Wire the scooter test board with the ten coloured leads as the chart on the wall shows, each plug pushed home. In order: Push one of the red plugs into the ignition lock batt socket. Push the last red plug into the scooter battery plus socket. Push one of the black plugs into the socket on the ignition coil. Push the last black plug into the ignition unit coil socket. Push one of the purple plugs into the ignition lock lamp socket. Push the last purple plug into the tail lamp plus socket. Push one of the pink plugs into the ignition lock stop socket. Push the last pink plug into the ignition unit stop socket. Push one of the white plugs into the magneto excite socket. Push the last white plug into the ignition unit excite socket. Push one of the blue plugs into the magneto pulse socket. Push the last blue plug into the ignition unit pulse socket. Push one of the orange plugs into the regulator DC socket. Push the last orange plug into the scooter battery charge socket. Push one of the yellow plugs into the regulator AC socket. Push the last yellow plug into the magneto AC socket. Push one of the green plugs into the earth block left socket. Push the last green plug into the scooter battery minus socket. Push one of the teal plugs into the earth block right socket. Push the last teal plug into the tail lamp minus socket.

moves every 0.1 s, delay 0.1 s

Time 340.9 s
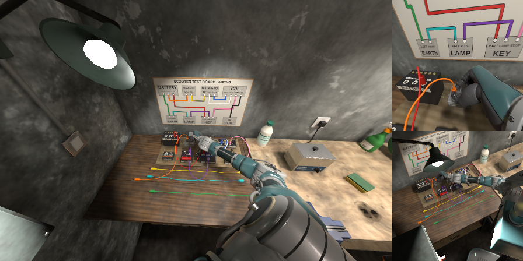C542 R488662407437573526521483596000t518537624i516557626m507545563r490543556l478542551e566614309

R499506498
R499506499
R500505498
Rt500531485i507467482
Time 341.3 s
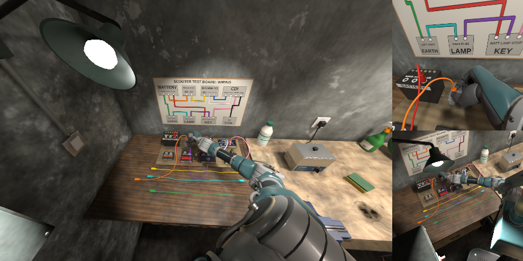C541 R488664407437573526521483596000t518537624i516557626m507545563r490543556l478542551e565615309

hold
R500503499
hold
R500507498
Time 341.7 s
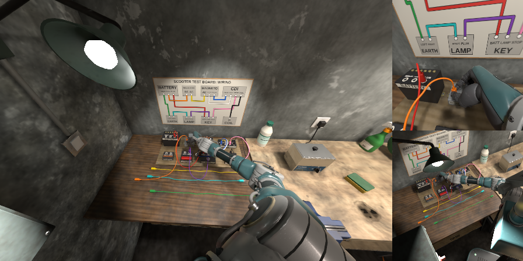C541 R488664408437573526521483596000t518537624i516557626m507545563r490543556l478542551e565615309

R499510498
R499513497
R499514496
R498518495t498531485i507467481
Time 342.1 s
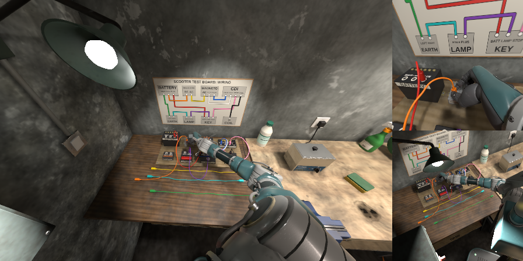C541 R488666408436572527521483596000t518537624i516557626m507545563r490543556l478542551e563617309

R498520495t501531485i507467482
hold
hold
R498517497
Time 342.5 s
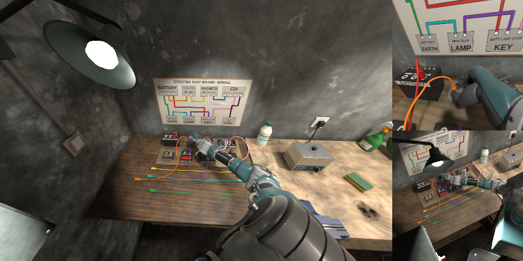C541 R487667408436572528521482596000t521539623i516558626m507545563r490543556l478542551e562618309

hold
hold
hold
R498505498499500499500t498523490i505473488
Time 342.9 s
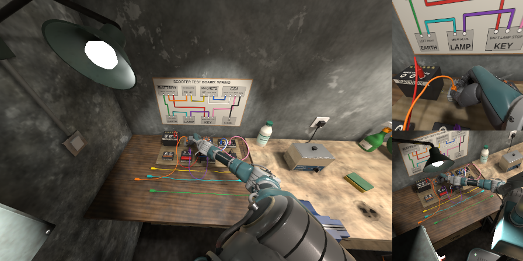C541 R488668408436572528521482596000t521539623i516558626m507545563r490543556l478542551e562618308

R500497498500500500500t499508497i501490497
R505489496t500499500i500501500e513492500
R509478494e521484503
R510463493500496500500t501499500i500501500
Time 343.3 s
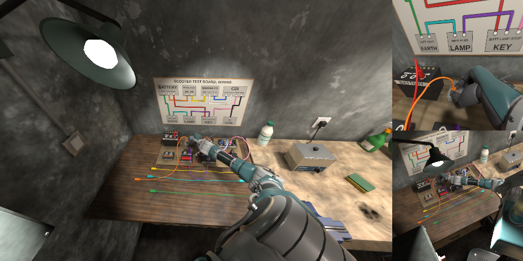C542 R490664406436572528521482596001t521537624i516560626m507545563r490543556l478542551e568616306

R508455492499490500500t500498500i499502500m500500501
R502453494498485500500t497496500i499504499m500501503r500499502l500500503
R497454496498483500500t496495501i500502499m500499506r500498506l501498505
R492458492498483499500t496497501m500496506r500499504l501497506
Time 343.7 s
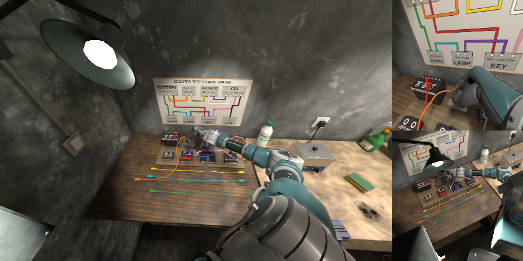C541 R491648404433572516506484598005t519534624i515562626m507546565r490542557l478542553e577600313

R487462487498485499500t497498501m500498506l500499503
R480469479497486499500t498499500m499500505r500498503l500500502
R469479471497486499500r500498504l500500502
R460488464497487500500
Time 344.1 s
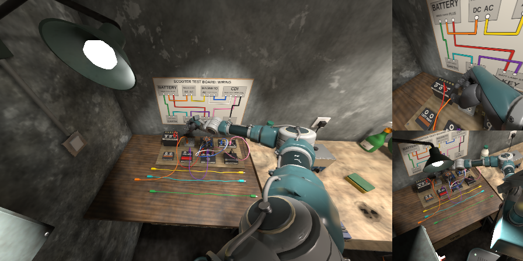C542 R484633398432573499484487598006t516531624i515563625m506543573r490540562l478540557e581579321

R455495460497490500500m500500501r500500502
R455499460497493499500l501500501
R456502460497497499500r500501501
R457506460497501499500r500501501l501499501e481523503
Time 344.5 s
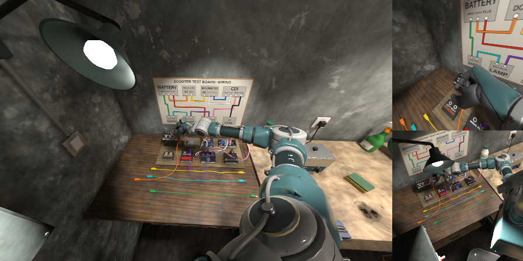C542 R464632380434574486471492595007t516531624i516563625m506543574r490540565l479540559e575584324

R459513461498505499500
R461521463498508499500
R464529466497511499500
R467535469498513500500
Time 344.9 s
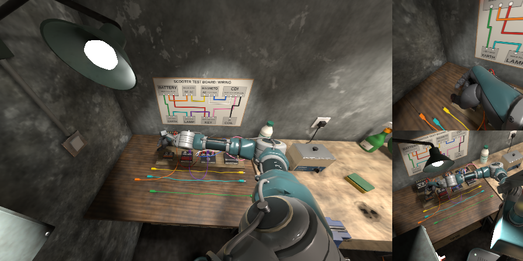C542 R447640365434574490482496598007t516531624i516563625m506543574r490540566l479539560e563600322

R470540471498515500500e465547481
R472542473498514500500
R471541473499510500500
R471540473499506499500
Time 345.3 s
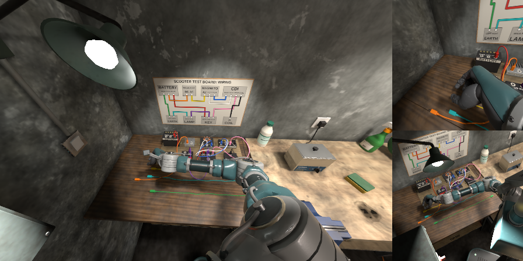C542 R436655355433574500499499600007t516531624i516563625m506543574r490540566l479539560e552614316

R472535473500503499500
R474528475e473517483
R478522478e478512487
R483515484e483508491
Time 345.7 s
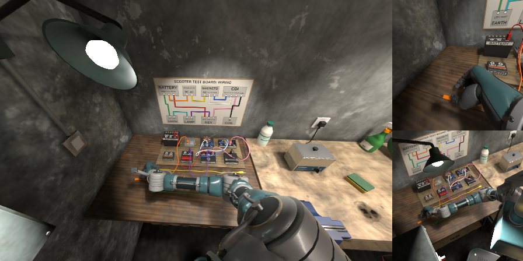C541 R425669345434575502503500600007t516531624i516563625m506543574r490540566l479539560e539626307

R491507491
R498501497
hold
hold
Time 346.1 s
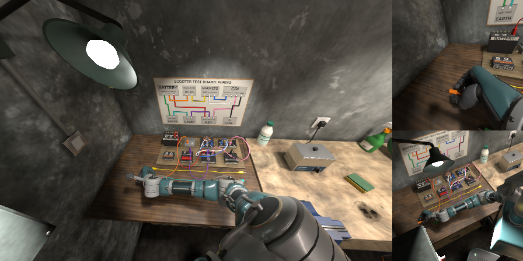C541 R421672342434575503503499600007t516531624i516563625m506543574r490540566l479539560e535628304

R496505502
R493510505500500501500
R494512504
R498510501
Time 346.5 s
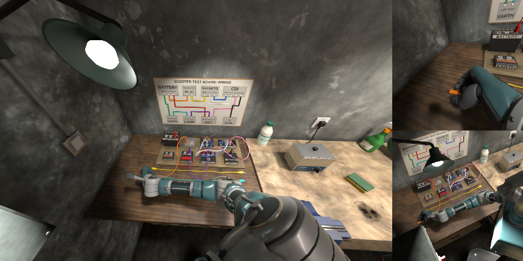C541 R419676344433574502503500600007t516531624i516563625m506543574r490540566l479539560e532629303

R500506499
hold
hold
R499501498499500494500
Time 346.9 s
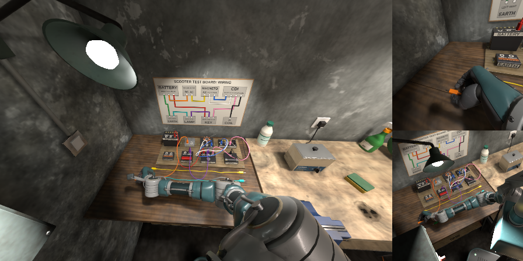C541 R419677345433574502503499600007t516531624i516563625m506543574r490540566l479539560e532629303

R499500498499500489500l499501500
R499499498500500492500
hold
hold
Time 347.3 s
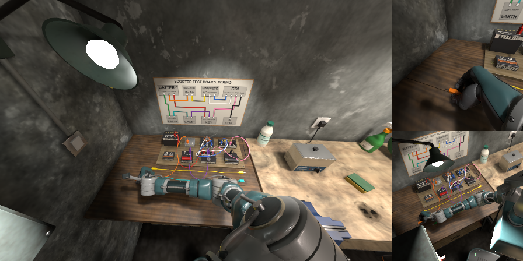C541 R420677344441581502503500600007t516531624i516563625m506543574r490540566l478540560e529628304

hold
Rl501499500
R499499499
R498499500
hold
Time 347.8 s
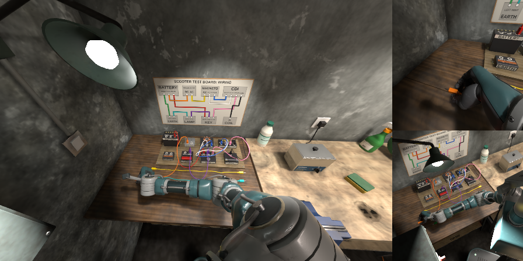C541 R419677344441581502503500600007t516531624i516563625m506543574r490540566l479539560e529628305

hold
hold
Rt499504500i500495500
hold
Rt500504500i501495500
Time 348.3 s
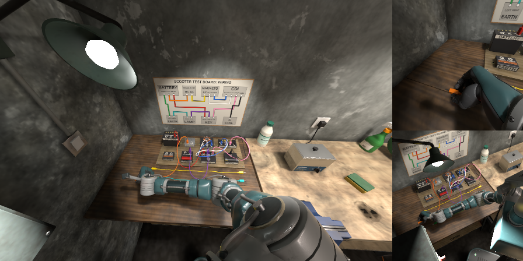C541 R419677344441581502503500600003t515534624i516559626m506543574r490540566l479539560e529628305

Rt500501500i500498500
Rt501512496i502488495m500500499r500500499l500501499
Rt502524490i504476489m500500497r500500497l500500497
Rt504532484i506469483
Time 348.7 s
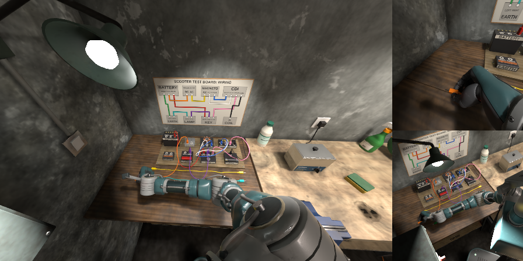C541 R419677344441581502503500600000t515535624i516557625m506543573r490540565l479539559e529628305

Rt504531485m500500497r500500497l501500497
Rm500500497r500500497
Rt506529486m500500497r500500497l501501498
Rm500500497r500500497l500500498
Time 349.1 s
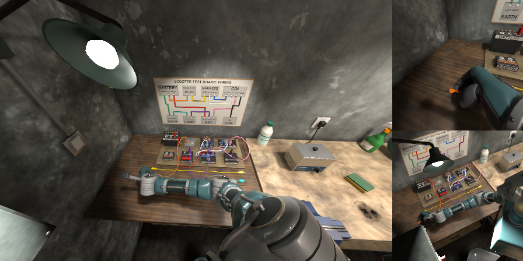C541 R419677344441581502503500600000t513537623i517557625m506543568r490540561l479540555e529628305

hold
R500494499500500499500t507530486m500500497r500501497l500500498
R500484500500499497500e499492510
R499471502500498492500m500500497l500501498e496487517
R499462502500497486500e489482521
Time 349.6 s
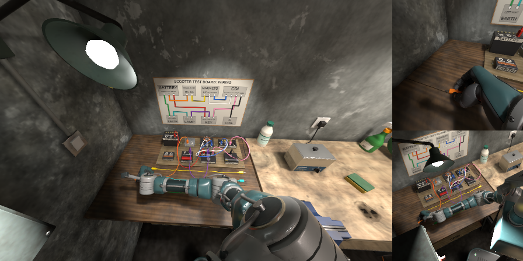C541 R419674345442582502503500600000t514537623i517557625m506544565r491541558l479540553e529627306

R499457502500496483500t507530486m500501498r499501499l500501499e483479523
R499456504501495481500e479476523
R502457507502495480500e478475521
R505459511502495481500t507530485r500501499l500501499e479473520
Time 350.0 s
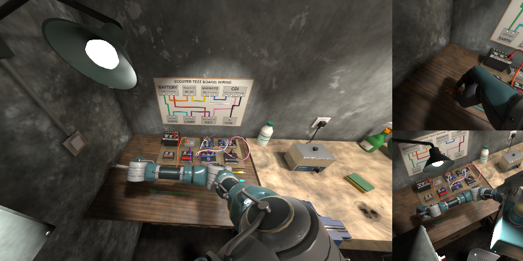C541 R420656347466594499496499600000t514537624i517557625m506545563r490542557l478541551e520616317

R508463517502495481500
R511468523503496481500
R513472527504496481500
R515475528504495481500
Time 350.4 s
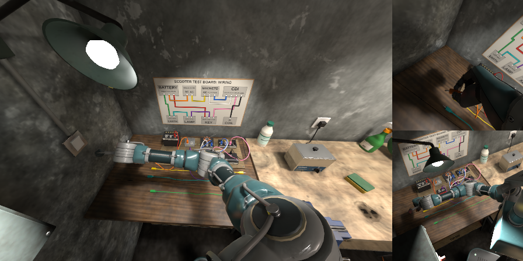C541 R424643354490599501489498599000t514537623i517557625m506545563r490542556l478542551e515607323

R516477529504495482500
R516479529505495482500
R517482530506495482500
R518485531507495482500t508530486r500501500e496479509
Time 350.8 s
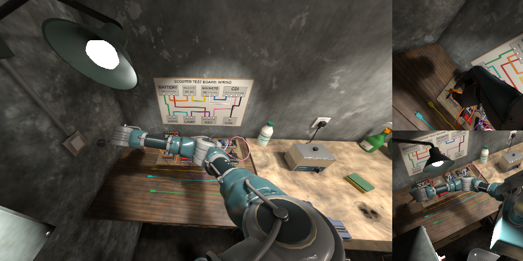C542 R433632369520598508480496598000t514537623i517557625m506545563r490542556l478542551e511595329

R518490532507495482500e497480508
R518494532507495483500
R519498532508495483500
R520500532509494483500
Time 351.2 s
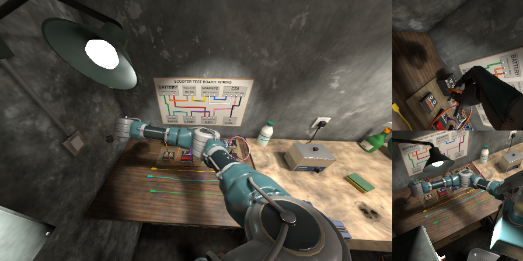C542 R441628381541590518472493596000t518537624i517557625m506545563r490543556l478542551e510589332

R520501532509494483500
R520502532509494483500t502530485i506470484
R519507531509494484500
R517515528509494485500
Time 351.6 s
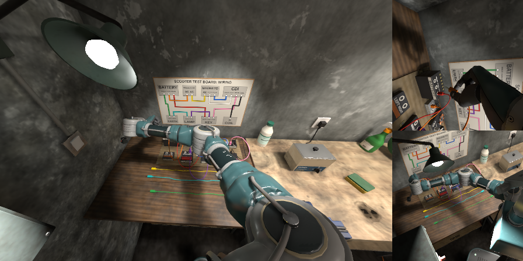C542 R451629398561571534461490591000t520537624i516557625m506545563r490543556l478542551e511586333

R514522522508496488500t500530485
R509525513504498494500
R505520506
R502509501
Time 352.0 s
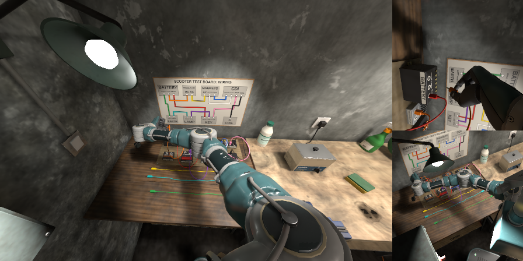C542 R457638407569559542455489589000t520537624i516557625m506545563r490543556l478542551e509590330

hold
Rt499529486
R500499498
hold
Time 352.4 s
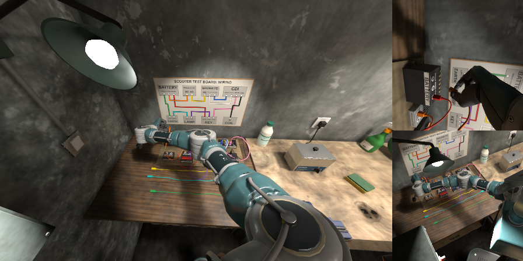C542 R457639408568559543455489588000t519537624i516557625m506545563r490543556l478542551e508590330

hold
R501499497
Re499497501
hold
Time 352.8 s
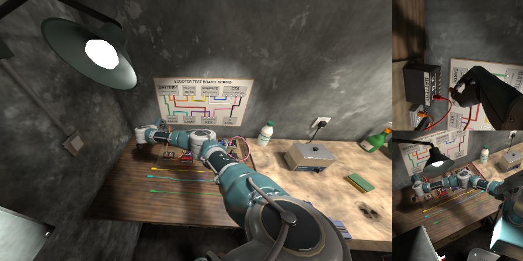C542 R457639408568559543455489588000t519537624i516557625m506545563r490543556l478542551e509590330

hold
Rt498529486i506469483
hold
hold
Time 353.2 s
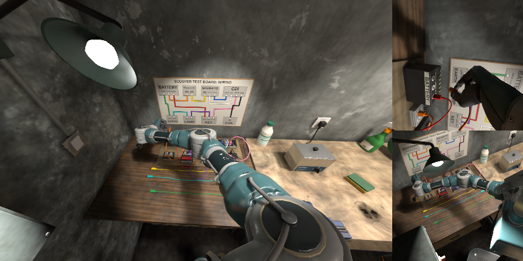C542 R457639408568559543455488588000t517537624i516557625m506545563r490543556l478542551e509589331

hold
Rt505529486
hold
Rt512528487
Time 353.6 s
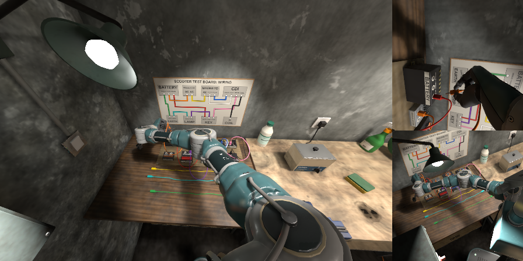C542 R457639408568559543455489588000t507538622i517556625m506545563r490543556l478542551e509589331

hold
Rt508513494i501491495m500501500
Rt508514493i502490495
Rt506489507i497515509m500499512r500497510l501497509
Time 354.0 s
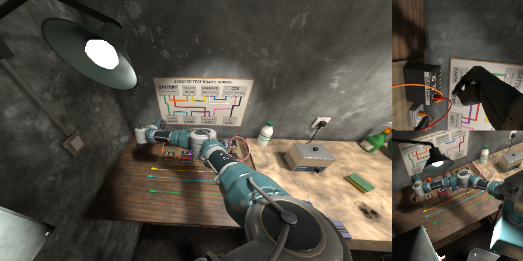C542 R457639408568559543455489588000t510551618i520539617m506545563r490543556l478542551e509589331

Rt505490507i497513508
Rt506492505i498510505
Rt508502500i500499499m500500501r500500502
Ri500498499m500500497r500500497l501500497
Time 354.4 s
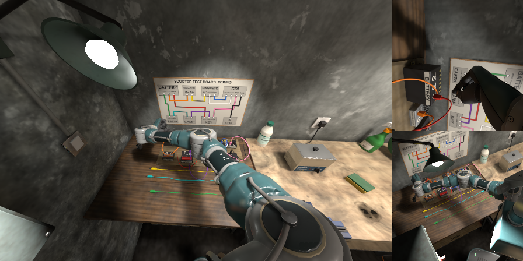C542 R457639408568559543455489588000t508547622i518545623m506544574r490540565l479539559e509589331

Rt507498502i500503502l501500497
Rt507497501i500504502m500500497r500500497
Rm500500497r500501498l500501498
Rt506497501i500504502m500500497r500501498
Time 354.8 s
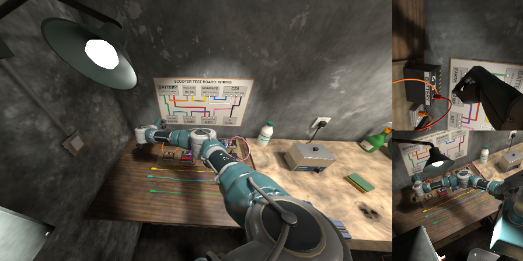C542 R457639408568559543455489588000t508547621i519544623m506544570r490540562l479539556e509589331

R500496498
R500490498i501504502
R500490498501500500500t505497502i501505502m500500501r500500501l500500501
Rt504497502m500500502r500500502
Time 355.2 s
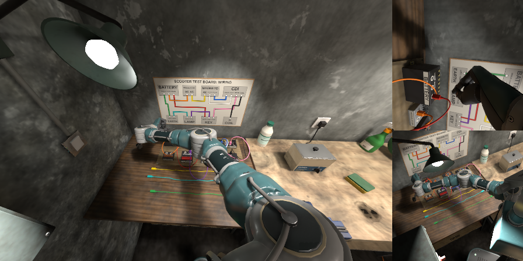C542 R457637408568559543455488588000t509547621i519544623m506544568r490541561l479540555e510589331

Rm500500503l500500502
R500499498t503496501i500506502r500500502
Ri500507502m500500502l500500502
Ri500506502m500500502r500500502
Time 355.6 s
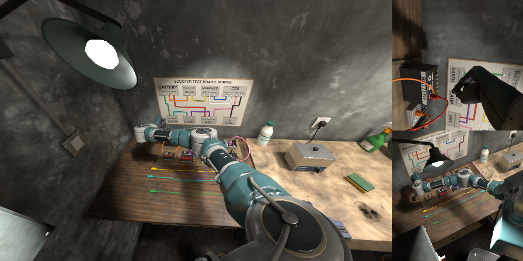C542 R457636407568559543455488588000t509547621i520545624m506544571r490541563l479540557e510589331

Rt503497501i501505502m500500501r500500501
Rt503498501i501505502m500500499r500500499l500500499
hold
Ri501504501m500500498r500500498
Rl501500499
Ri501503501m500500499
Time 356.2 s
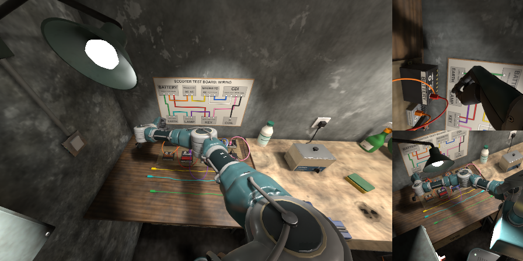C542 R457636407568559543455488588000t509547621i520545624m506544571r490541563l478540557e510589331

Rt502496501i501505502
R500498498t502490502i500510504m500500502r500500501l500500501
Rt502483502i499516504m500500504r500500502l500500502
R500498499t502485501i498515501l500499502
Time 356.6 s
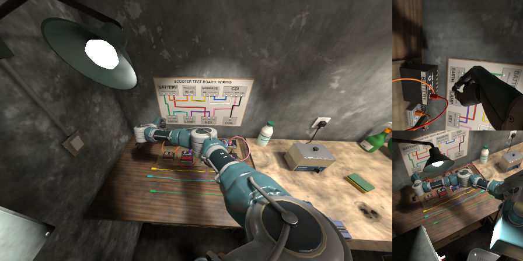C542 R457636407568559543455488588000t511540622i521553627m506544571r490541563l479540557e510589331

Rt501491501i497511500r500500502l500500502
Rt502497501i498505499
R503493499500500501500i498502499r500499502l500500501
R509485500499500502500i499500499
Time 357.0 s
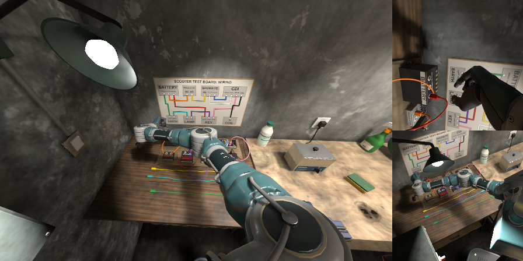C542 R457636407568559543455488588010t513529624i518565627m506544574r490541565l479539559e510588331

R513483502496502506500t501501500i498499499
R513488503493504511500
R513492504491504514500
R513494504491504515500
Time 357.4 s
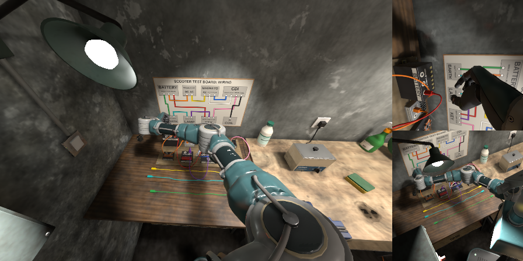C542 R462631409561572534460490591009t514530624i516564626m506544574r491540566l479539560e518586335

R514495504492504516500t501501501i499500500
R514496504492505516500
R515498503492504516500
R515499503492504516500
